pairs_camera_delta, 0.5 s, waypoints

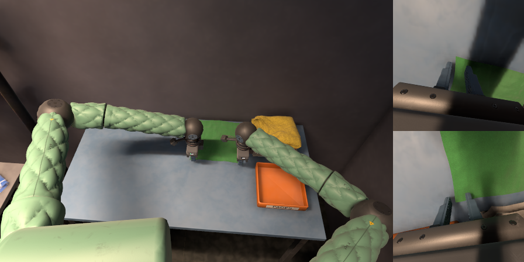R 200 129 1271, 2 59 81, 9 -81 58, 30. L -13 114 1287, 2 59 81, 9 -80 59, 28. Base. Camera 1097, -1 -63 -77

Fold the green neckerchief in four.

R: position x=-1 y=+9 z=+16 rotation rx=+0.0 ry=+0.0 rz=+0.1 | L: position x=-1 y=+10 z=+15 rotation rx=+0.0 ry=+0.0 rz=+0.1 grip=+1 | base forward=+0 left=+0 turn_left=+0.0
